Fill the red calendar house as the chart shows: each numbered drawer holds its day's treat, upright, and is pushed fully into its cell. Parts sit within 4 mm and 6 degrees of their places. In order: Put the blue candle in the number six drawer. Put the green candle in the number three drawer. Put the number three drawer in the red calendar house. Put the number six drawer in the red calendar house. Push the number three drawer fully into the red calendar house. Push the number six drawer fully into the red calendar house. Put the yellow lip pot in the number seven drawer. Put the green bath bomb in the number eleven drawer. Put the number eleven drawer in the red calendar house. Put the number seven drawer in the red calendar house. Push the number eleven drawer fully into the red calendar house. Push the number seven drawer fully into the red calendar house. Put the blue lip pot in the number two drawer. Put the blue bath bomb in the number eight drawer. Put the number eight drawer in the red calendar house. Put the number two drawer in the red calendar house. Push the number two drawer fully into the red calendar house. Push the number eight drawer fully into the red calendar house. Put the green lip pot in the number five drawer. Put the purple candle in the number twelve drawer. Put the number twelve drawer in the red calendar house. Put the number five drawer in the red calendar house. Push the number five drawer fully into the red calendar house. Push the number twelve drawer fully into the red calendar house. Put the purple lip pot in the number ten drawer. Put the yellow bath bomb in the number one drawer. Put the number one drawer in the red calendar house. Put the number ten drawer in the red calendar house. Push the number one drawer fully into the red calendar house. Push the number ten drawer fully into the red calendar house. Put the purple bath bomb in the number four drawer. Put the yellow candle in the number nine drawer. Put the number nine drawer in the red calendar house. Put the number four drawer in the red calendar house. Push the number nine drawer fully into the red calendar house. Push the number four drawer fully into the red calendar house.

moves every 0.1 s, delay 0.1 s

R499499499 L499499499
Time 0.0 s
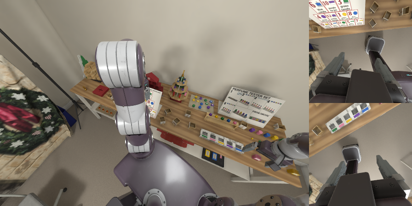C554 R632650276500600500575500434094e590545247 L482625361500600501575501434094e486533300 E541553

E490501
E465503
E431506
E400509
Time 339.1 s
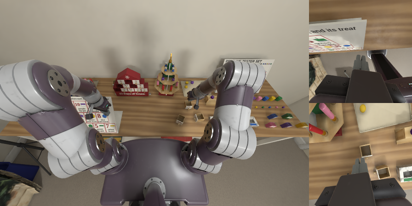C557 R571663365499594535600501500004e561553305 L430644325500600500597500474004e449536281 E500557

B531435500
B531434500
B532433499
B531434499
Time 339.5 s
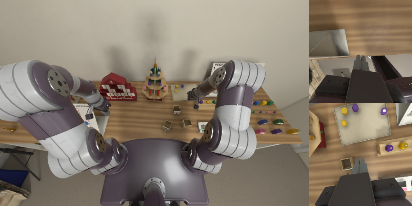C557 R571663365499594535600501500004e561553305 L429644325500600500597500474004e449536281 E500557

B531435500
B529438500
B527442500
B525446500
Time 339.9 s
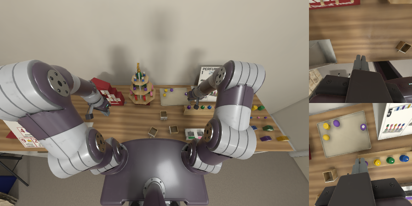C557 R571663365499594535600501500004e560553305 L429644325500600500597500474004e448537281 E500557

B524451500
B521457499
B517463500
B514470500
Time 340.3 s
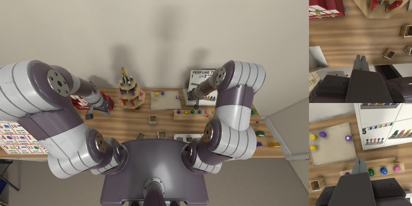C557 R571663365499594535600501500004e560553305 L429644325500600500597500474004e448536281 E500557

B511478500
B507486500
B503493500
hold
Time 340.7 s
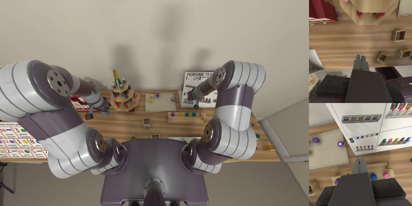C557 R570663365499594535600501500004e559552305 L429644325500600500597500474004e447536280 E500557

hold
hold
hold
hold
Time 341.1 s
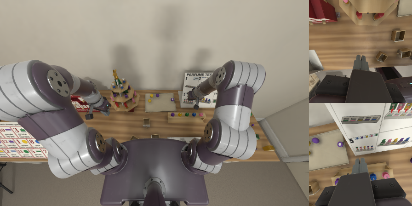C557 R571663365499594535600501500004e561553305 L429644325500600500597500474004e449536281 E500557

hold
hold
R493488504495500500539
R485479510490500500500
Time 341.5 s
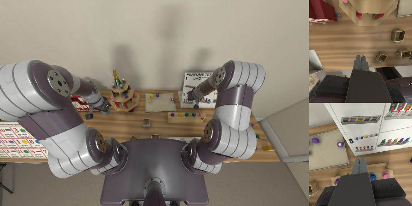C557 R571663365499594535600501500004e561553305 L429644325500600500597500474004e448536281 E500557

R475483519487500499500
R466493528488500499500
R461501532489500499500
R461508532490500500500
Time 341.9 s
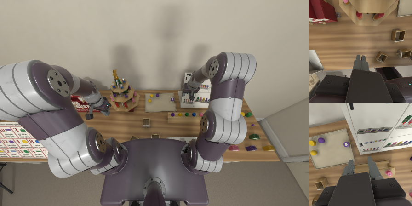C557 R561657373500598519600500500043e555551313 L429644325500600500597500474004e448536281 E500557

R466522527491500500500
R473535521492500501500
R484546512494500501500
R492551505497499501500
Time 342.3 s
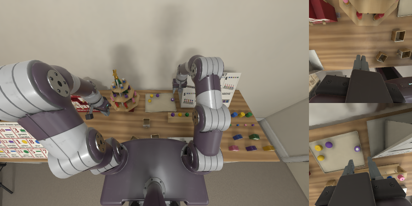C557 R547666385501600505600500500043e548565327 L429644325500600500597500474004e449536281 E500557

R498547500498499500500
R500538499
R501522499
hold
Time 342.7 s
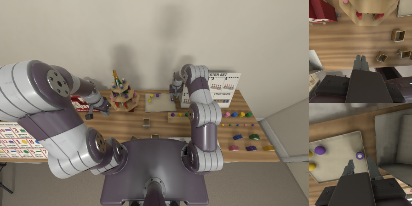C557 R545685386501600500600499501043e546579335 L429644325500600500597500474004e449536280 E500557

hold
hold
hold
hold
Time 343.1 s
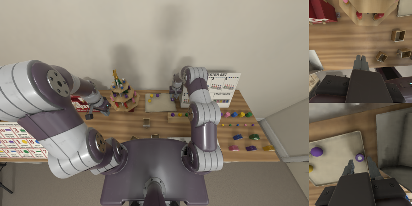C557 R545687386500600500600500501043e547581336 L429644325500600500597500474004e449536281 E500557

hold
hold
R501499500
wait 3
R499505499
R498512498499501501500
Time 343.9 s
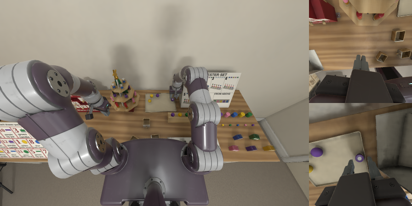C557 R545687386500600500600500501043e547581336 L429644325500600500597500474004e449536281 E500557

R498515498
R499513499
R500508499
R500503499
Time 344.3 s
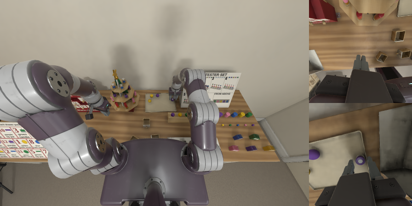C557 R545693386500600499600500500043e547585338 L429644325500600500597500474004e449536281 E500557

hold
R500499499501500500460
R500499499501500500460
R500499499500500500463
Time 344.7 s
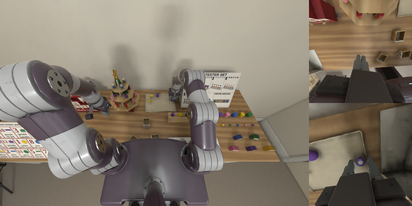C557 R545694386500600500600500500037e547586338 L429644325500600500597500474004e449536281 E500557

hold
hold
hold
R501489500 L511491505500500500540
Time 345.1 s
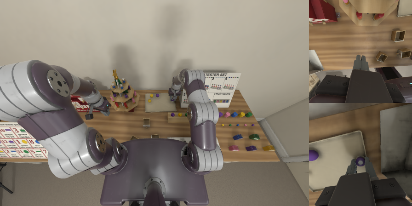C557 R544694386500600500600500500028e546586338 L429644325500600500597500474004e449536281 E500557

R501479500 L524485512
R501474499 L537487519
R501476499500499500500 L546493524
R501485499 L550495528
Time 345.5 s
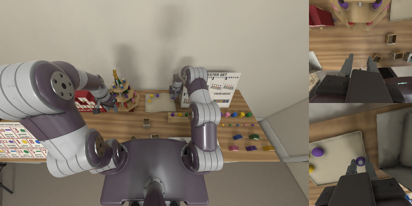C557 R545686386500600500600500500028e547581336 L440640331500600500597500474044e451536280 E500557

L551497528
L551499529
L550502530
R500499499 L546508533
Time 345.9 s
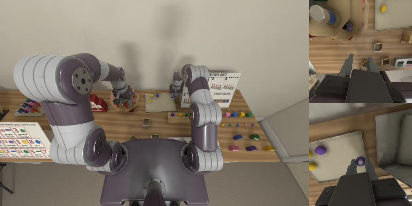C557 R545684386500600500600500501028e547578335 L461639344499600500597501474044e457538288 E500557

L542514535
L536522538
L531528539
L527532540501500500500
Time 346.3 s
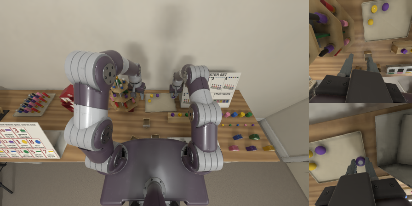C557 R545684386500600500600500501028e546578335 L477646359500600499597500474044e464545303 E500557

L524534539
L521538537
L519542533
L515548526
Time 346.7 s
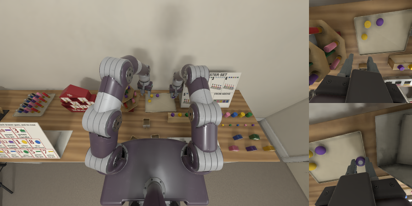C557 R545684386500600500600500501028e546578335 L487661375499600499597501474044e472560320 E500557

L511551519
L507548511
L503540505
L501524501
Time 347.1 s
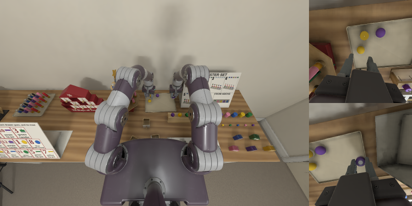C558 R545684386500600500600500501028e546578334 L491681382499600499597500474044e476577331 E500557

hold
L500501499
hold
hold
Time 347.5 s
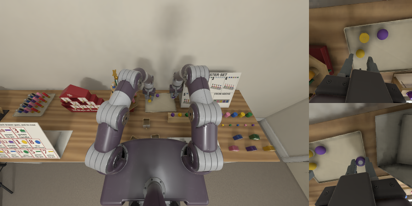C557 R545684386500600500600500501028e546578335 L491686383500600500597500474044e477582333 E500557

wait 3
R499499499
hold
R499499499
hold
hold
L499508500
L499517501
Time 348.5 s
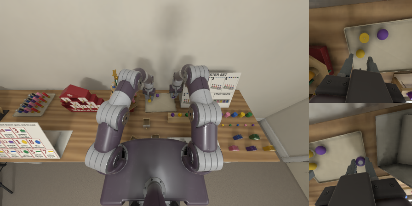C557 R544684386500600500600500501028e546578335 L491686383500600500597500474044e477582332 E500557

L499520500
L499517500500500499500
L500510499
hold
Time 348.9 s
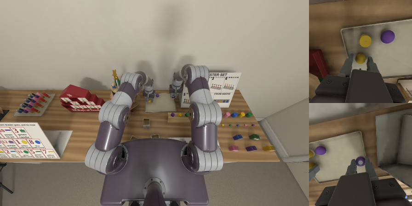C558 R544684386500600500600500501028e546578334 L491694383500600500597500474044e477588334 E500557

hold
L499499499500500500460
L499499499500500500460
L499499499500500500469
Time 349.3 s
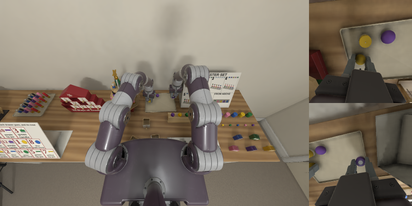C557 R544684386500600500600500501028e546578335 L491694383500600500597500474030e477588335 E500557

hold
hold
L500499499
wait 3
R500483498 L500488499
R502467496 L500476499
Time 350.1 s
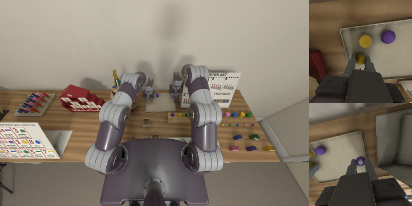C558 R544684386500600500600500501028e546578334 L491694383500600500597500474030e477588335 E500557

R508456490 L500467499
R515456483 L499465498
R525465475 L500467499
R534477468499501499500 L500473500
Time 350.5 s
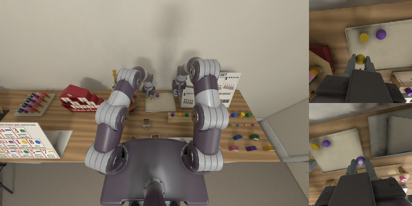C557 R549666382499600501600501501028e548566328 L491681383501600500597500474030e476580332 E500557

R539489463 L500484500
R540496462
R535499466
R528499473
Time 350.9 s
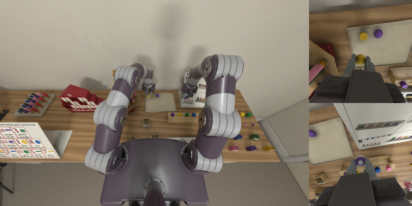C557 R563662369500600501600500500028e556556318 L491675384500600500597500474030e476576330 E500557

R516499484 L499499499
R506500493
hold
R499499499
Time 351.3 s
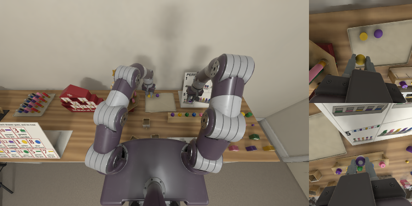C557 R570663362500600500600500500028e560554315 L491675384500600500597500474030e476576330 E500557

hold
B494501500
B483503500
B470505500
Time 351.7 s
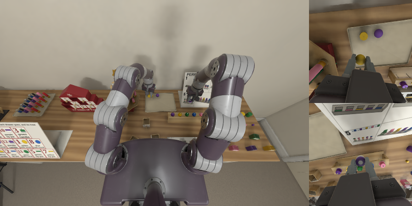C558 R570663361500600499600500500028e560554314 L491676383500600499597500474030e475576330 E500557

L499496495501500500500 B459507500
B449508500
L499499498 B441510500
B438511500
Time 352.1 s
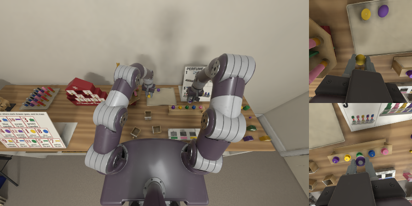C558 R570662361500600500600500500028e560553317 L491675383500600500597500474030e476575332 E500557

B434511500
B434511500
B438510499
B442510499
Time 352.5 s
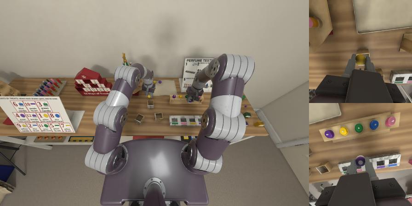C557 R570662362500600500600500500028e561554318 L491675384500600500597500474030e476575334 E500557

B450508500
B460507500
B471505500
B483503500
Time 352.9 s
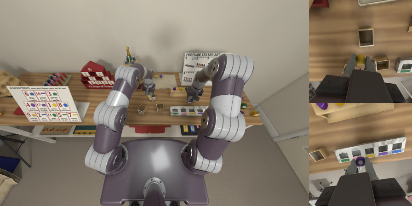C557 R570662363500600500600500500028e560554318 L491675385500600500597500474030e476576334 E500557

hold
hold
hold
hold
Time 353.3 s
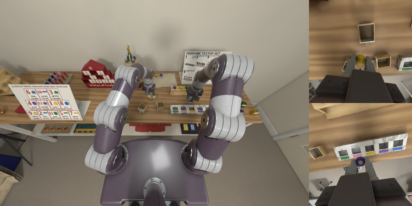C557 R570663362500600500600500500028e560554315 L491676384500600500597500474030e476576330 E500557

hold
L510498490500496501500
L521500484500491503500
R500500500 L531501479501487504500
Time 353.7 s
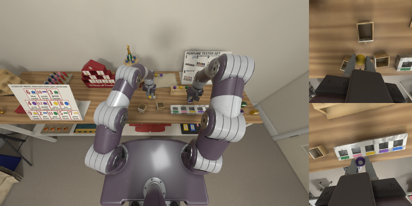C557 R570662362500600500600500500028e560554315 L494676382499600500598501478030e477575330 E500557

L537500476501485504500
L539502473500484504500
L535505474500484504500
L525513481500486503500
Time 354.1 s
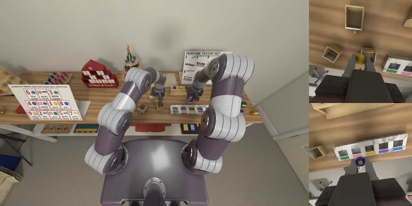C557 R570663362500600500600500500028e560554315 L507676373493600500600507497030e487575325 E500557

L514519489500490502500
L505515495500495501500
hold
hold
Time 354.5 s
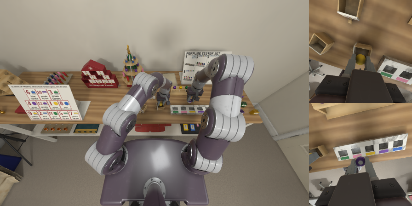C557 R570663362500600500600500500028e560554315 L515683368489599499599511512030e493580324 E500557

hold
hold
hold
L499503501
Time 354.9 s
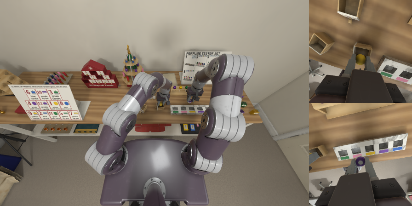C557 R570663362500600500600500500028e560554315 L515683368490599499599510512030e494580324 E500557

L499507502500499500500
L499510501
L499509500
L499505499
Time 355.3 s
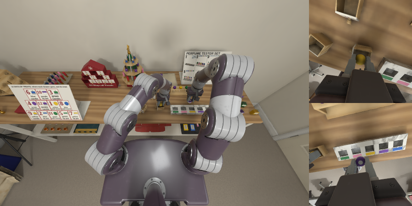C557 R570663362500600500600500500028e560554315 L515685369489599498599511513030e494582325 E500557

L500501499
L501500499
L503499499
L502499500
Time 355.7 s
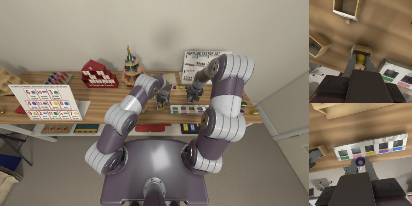C557 R570663362500600500600500500028e560554315 L515687369490599499599511513030e494583325 E500557

hold
L499501499500500499500
L499503499501500498500
L499504499501500497500
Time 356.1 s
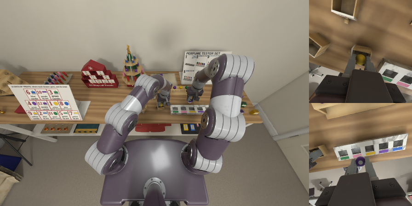C557 R570663362500600500600500500028e560554315 L516688369490600499599510513030e495584325 E500557

L499504499
L499502499500500498500
hold
hold
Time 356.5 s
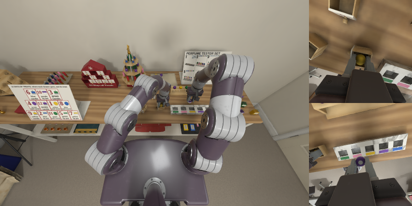C557 R570663362500600500600500500028e560554315 L516689369493600499599507513030e494584326 E500557

hold
L499504498500500497500
L498507498501500494500
L497505498501500494500
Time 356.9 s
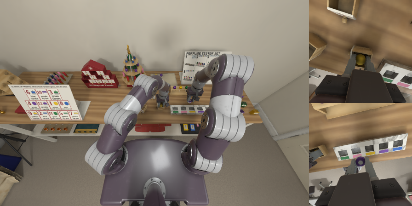C557 R570663362500600500600500500028e560554315 L516691369496600499599504513030e493584326 E500557

hold
L499499499
L500500499500500500514
L500500499500500500511
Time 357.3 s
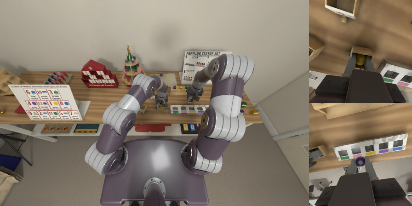C557 R570663362500600500600500500028e560554315 L516691369500600500599500513030e492584326 E500557

L499500499
L499499499
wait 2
L499498499500499500500
L499494499500493500500
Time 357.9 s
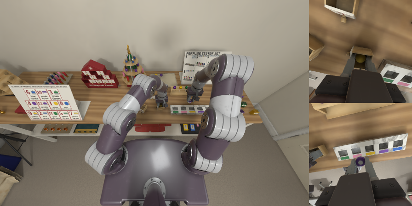C557 R570663362500600500600500500028e560554315 L516692369500600500599500513034e492584326 E500557

L499490499500486500500
L499492499500478500500
L499496500500472500500
L499498500501470500500
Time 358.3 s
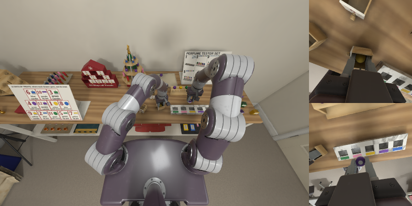C557 R570663362500600500600500500028e560554315 L515689368500600500593500536034e492582326 E500557

L499499499501470500500
L500499499500470500500
L500499499500470500500
L499499499500470500500
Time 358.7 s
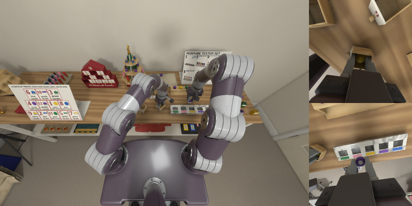C557 R570663362500600500600500500028e560554315 L516689369500600500568500573034e491582326 E500557

L499499499500470500500
L499499499500470500500
L499499499501470501500
L499500499501471501500
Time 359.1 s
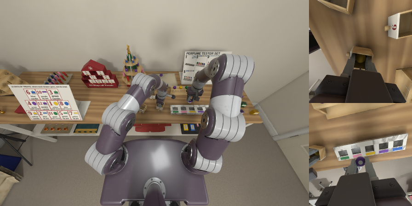C557 R570663362500600500600500500028e560554315 L515689369500600500531500595034e491582326 E500557

L499501499500474500500
L499504499500483500500
L499507499
hold
